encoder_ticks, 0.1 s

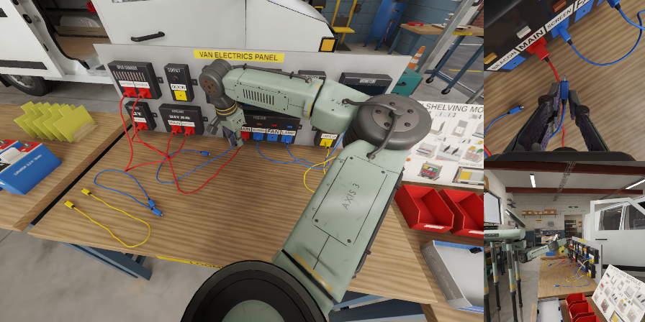R joints 39 111 -85 106 97 -92 104, 727 102 120, 21 -15 -97, -59 -81 -1, 13. Torso joints 600. Base. Head 8 46. Camera 236 12 530, 69 10 -72, 15 -99 0
2491,3310,1084,3253,3151,997,3232,13,600,0,0,2048,2143,2571

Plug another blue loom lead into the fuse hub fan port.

2589,3285,1116,3281,3134,1020,3009,0,600,0,0,2048,2143,2571
